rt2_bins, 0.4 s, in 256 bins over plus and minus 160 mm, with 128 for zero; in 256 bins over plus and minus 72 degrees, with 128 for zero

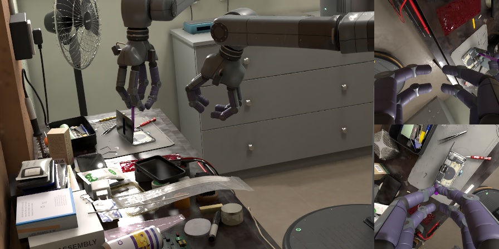R 744 9 125, 10 0 -100, -79 -61 -8, 2, tips 22 -11 175, 22 10 175, -22 13 175, -22 -12 175. L 570 97 95, 28 -32 -90, 77 -48 41, 20, tips 22 19 156, 22 -19 156, -22 -19 156, -22 19 156. Camera 992 1533 564, -23 -92 -32, -96 27 -8

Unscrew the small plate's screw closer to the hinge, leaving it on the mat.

0 128 128 130 128 128 129 255 128 128 128 128 128 128 128 128 128 128 128 128 128 128 128 128 128 128 222 128 128 128 128 128 128 128 128 128 128 128 128
